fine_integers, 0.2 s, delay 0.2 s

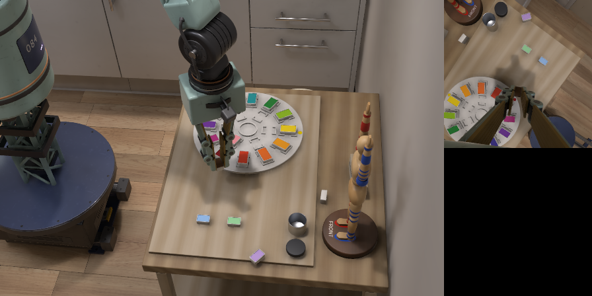R 704 -343 86, -1 -2 -100, -89 -45 2, 18. Camera 903 -1215 1129, -14 65 -75, 99 14 -6
70436,-34299,8610,26582,-16381,-16,1794

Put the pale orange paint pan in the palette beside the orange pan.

76481,-25645,7916,27111,-15806,18,1240
